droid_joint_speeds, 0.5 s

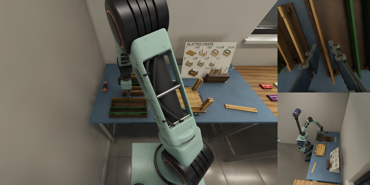R joints -39 35 -15 110 14 37 105, 440 209 71, 0 0 -100, -100 -1 0, 23. Torso joints 368. Base. Head 0 53. Camera -6 135 688, 61 0 -79, 0 -100 0

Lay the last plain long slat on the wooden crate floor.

[0.03, 0.11, 0.03, 0.00, 0.04, -0.10, -0.03, 0.83, 0.000, 0.000, 0.000, 0.000, 0.00, 0.00]
